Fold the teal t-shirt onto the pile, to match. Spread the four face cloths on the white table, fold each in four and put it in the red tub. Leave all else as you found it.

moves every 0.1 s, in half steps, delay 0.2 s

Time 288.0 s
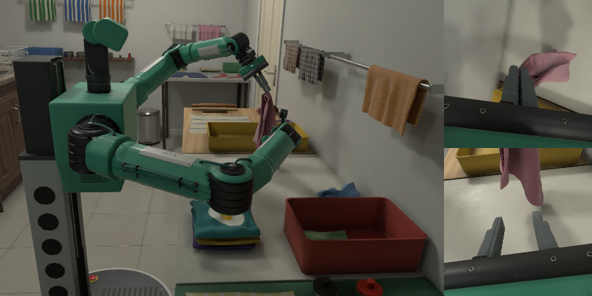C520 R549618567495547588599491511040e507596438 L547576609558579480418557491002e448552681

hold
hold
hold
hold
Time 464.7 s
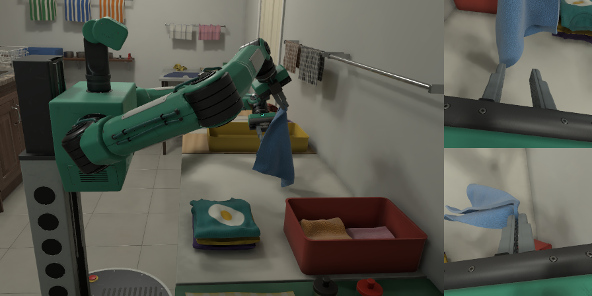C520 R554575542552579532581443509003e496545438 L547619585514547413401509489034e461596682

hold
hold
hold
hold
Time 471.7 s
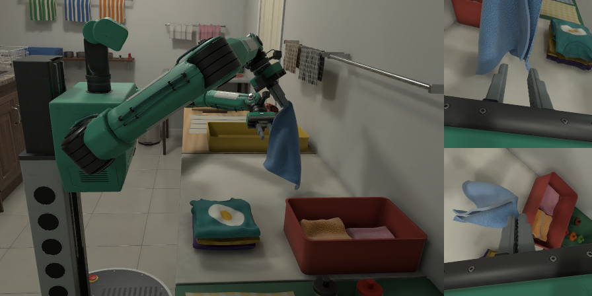C520 R554573543556579475554442439003e495531468 L546612575517538409402500481028e462597681

R499498498
Re499498504
R499498496
R499498496
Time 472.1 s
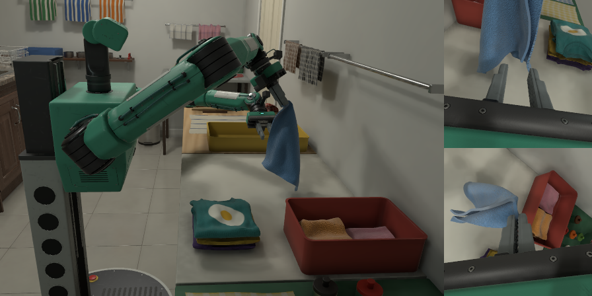C520 R554573543556579475554442439003e495530468 L546612575517538409402500481028e462597681

hold
hold
hold
hold
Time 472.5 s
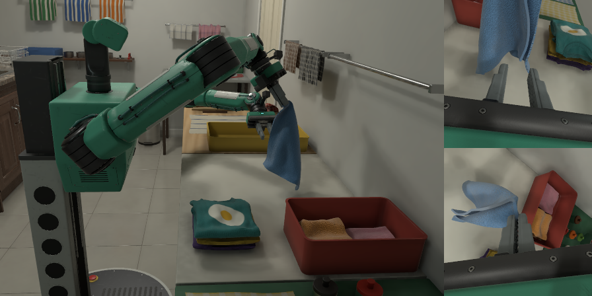C520 R554573543556579475554442439003e495530467 L546612575517538409402500481028e462597681

hold
hold
hold
hold
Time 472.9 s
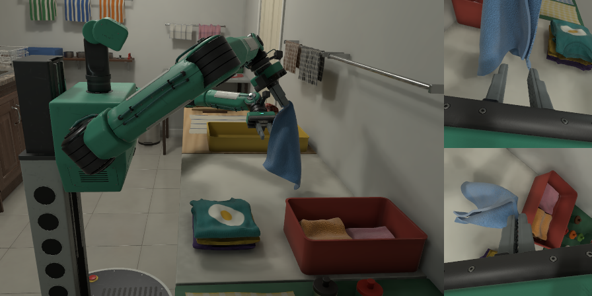C520 R554573543556579475554442439003e495530467 L546612575517538409402500481028e462597681

hold
hold
hold
hold
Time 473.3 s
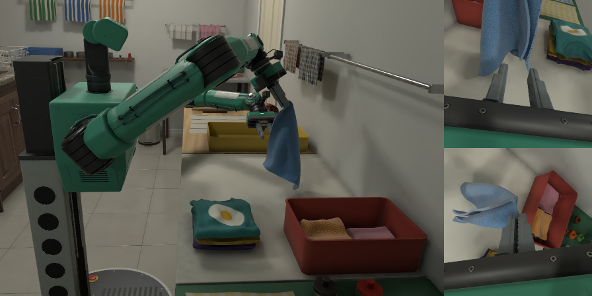C520 R554573543556579475554442439003e495530467 L546612575517538409402500481028e462597681

hold
hold
hold
hold
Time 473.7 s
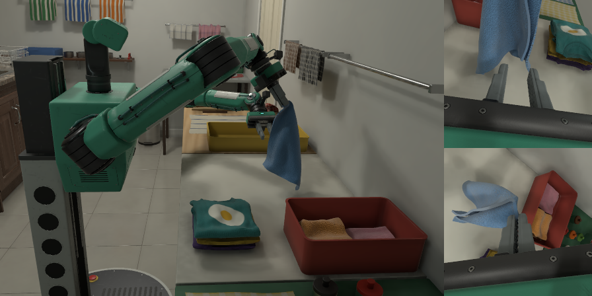C520 R554573543556579475554442439003e495530467 L546612575517538409402500481028e462597681

hold
hold
hold
hold
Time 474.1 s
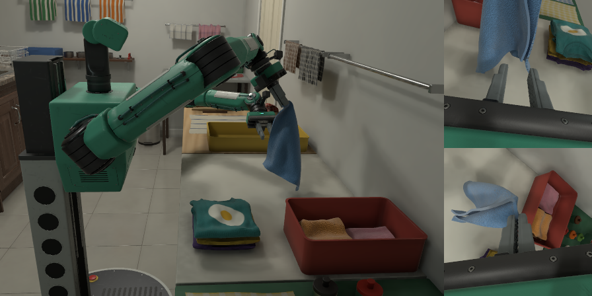C520 R554573543556579475554442439003e495530467 L546612575517538409402500481028e462597681

hold
hold
hold
hold
hold
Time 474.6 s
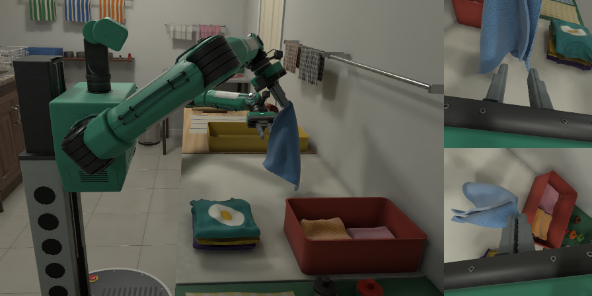C520 R554573543556579475554442439003e495530467 L546612575517538409402500481028e462597681

hold
hold
hold
L497502489500498500496
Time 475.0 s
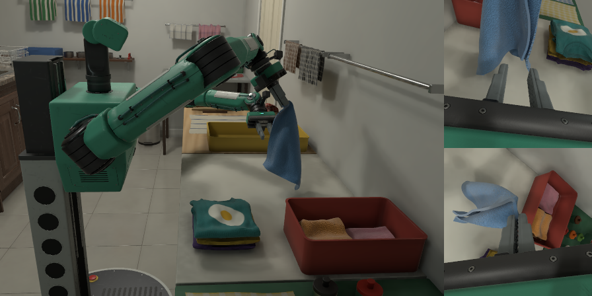C520 R554573543556579475554442439003e495530467 L546612575517538409402500481028e462597681

L495506480498494500500
L495510470498492500500e510494492
L497512462500490500500e513492491
L499514456500490500500e518494486
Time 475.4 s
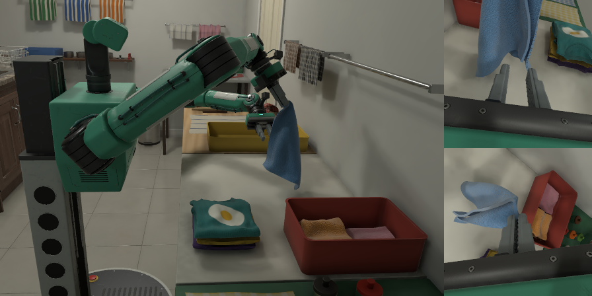C520 R554573543556579475554442439003e495530467 L546614572521537409403500478024e462597680

L500516452500490500500
L504516453500492500500
L506516454
L509514457
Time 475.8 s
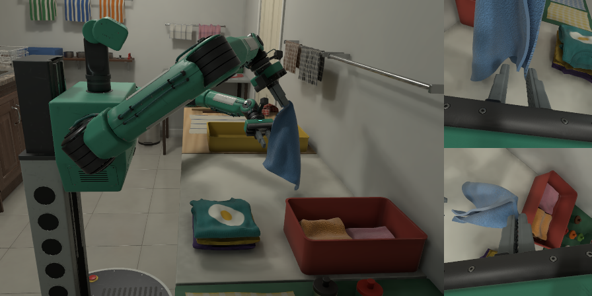C520 R554573543556579475554442439003e495530467 L546618562527537411404500471024e466595678

L510514461
L508510469
L506506477
L503502488
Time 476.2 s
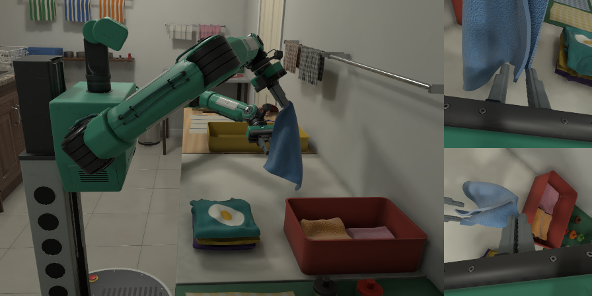C520 R554573543556579475554442439003e495530467 L549621554527537411404500471024e472596673

hold
hold
hold
hold
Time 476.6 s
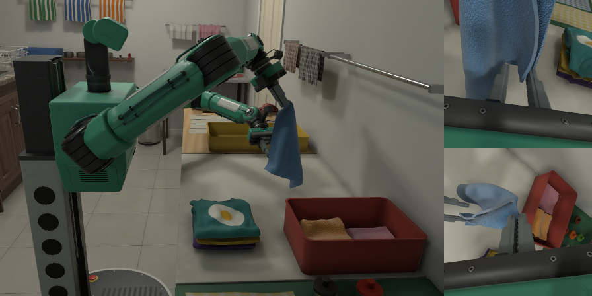C520 R554573543556579475554442439003e495530467 L549621553527537411404500471024e473596672

hold
hold
hold
hold
